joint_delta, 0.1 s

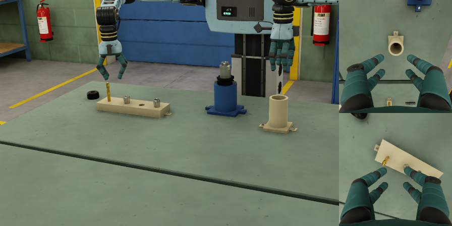R joints 104 62 -113 90 -83 79 86, 502 -361 143, -1 1 -100, -50 87 1, 35, tips 19 -25 131, 19 26 131, -19 25 131, -19 -25 131. L joints 95 61 -88 106 -86 96 -134, 464 269 221, 0 0 -100, -100 -3 0, 47, tips 19 31 131, 19 -32 131, -19 -32 131, -19 31 131. Torso joints 705. Base. Camera 1915 668 619, -82 -46 -35, -47 88 -5

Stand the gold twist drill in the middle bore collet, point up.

R493502489452501488445499t500500500i500500500m500500500r500500500 L500500500500500501500499t500500500i500500500m500499500r500500500 B500500500
